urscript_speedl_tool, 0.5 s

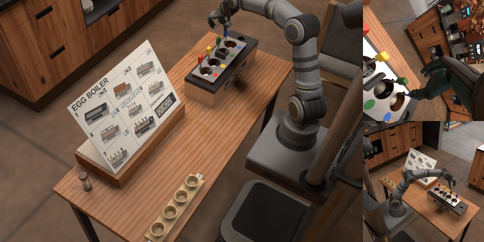R 155 922 1297, 23 95 22, -83 8 55, 46, tips 12 10 105, 17 69 106, 3 69 105. Base. Camera 1180, 0 77 64, 100 1 0

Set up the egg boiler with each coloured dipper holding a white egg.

speedl(in_tool([-0.002, 0.000, 0.001, 0.00, 0.00, 0.00]), a=5)
rq_move(108)
set_thumb([0.000, 0.000, 0.000])
set_index([0.000, 0.000, 0.000])
set_middle([0.000, 0.000, 0.000])
set_base([-0.005, 0.039, 0.000])
